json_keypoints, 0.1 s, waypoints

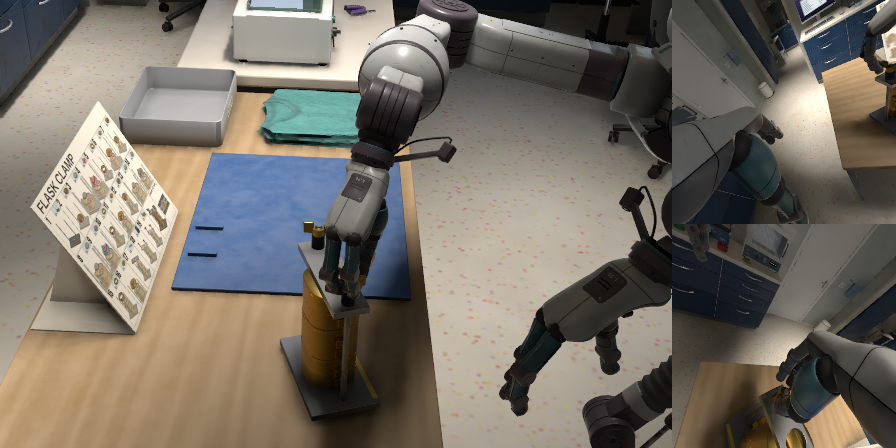R 715 227 270, -1 0 -100, 54 84 0, 27, tips 19 34 154, 33 80 155, 10 83 155. L 475 491 322, 1 0 -100, -92 -39 -1, 119, tips 22 14 152, 30 -130 154, 6 -130 154. Base. Camera 792 1243 1019, -4 -84 -54, -100 2 4
{"right": {"points": [715.7, 226.6, 390.3, 701.9, 207.2, 270.3, 727.5, 246.6, 270.2], "thumb": [19.4, 34.3, 153.8], "index": [33.3, 80.3, 154.9], "middle": [9.9, 82.9, 155.4]}, "left": {"points": [474.3, 491.7, 442.0, 411.2, 464.5, 321.6, 539.3, 518.3, 322.5], "thumb": [21.5, 13.7, 151.9], "index": [29.9, -129.6, 153.6], "middle": [5.8, -130.1, 154.5]}, "base": [0.0, 0.0, 0.000]}

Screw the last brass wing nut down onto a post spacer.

{"right": {"points": [716.4, 227.5, 390.3, 704.4, 216.7, 270.4, 727.2, 238.9, 270.3], "thumb": [22.5, 36.6, 153.6], "middle": [9.4, 79.0, 154.4]}, "left": {"points": [475.5, 491.6, 442.0, 411.9, 464.9, 321.7, 540.5, 517.6, 322.3]}, "base": [0.0, 0.1, 0.000]}
